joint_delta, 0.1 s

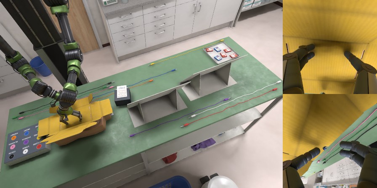R joints -21 -8 105 29 -58 168, 411 6 98, -14 32 -94, -84 -54 -6, 44, tips 0 -31 129, 12 30 130, -12 30 131. L joints -17 22 72 38 -80 96, 593 -3 105, 13 0 -99, -10 -99 -1, 77, tips 0 47 146, 12 -46 147, -12 -48 146. Torso joints 787. Base. Camera 1289 301 1078, -57 17 -81, 41 91 -9

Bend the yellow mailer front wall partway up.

R502504498502497499499t500501500i500499500m500500500 L498498479495517490502t500504500i500500500m500504502 T499 B500500500
